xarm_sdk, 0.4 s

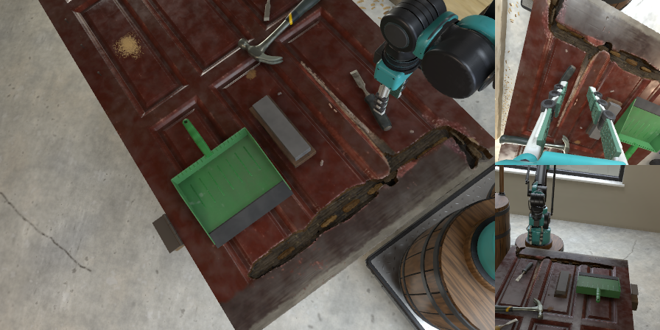R 262 -459 998, 0 0 -100, 98 19 0, 42. Camera 630 -207 1793, -4 -37 -93, -81 55 -19
arm.set_servo_cartesian([262.2, -458.8, 997.5, 179.9, -0.1, 100.8])
arm.set_gripper_position(306)

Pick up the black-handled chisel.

arm.set_servo_cartesian([240.1, -506.9, 963.2, 180.3, 0.1, 84.2])
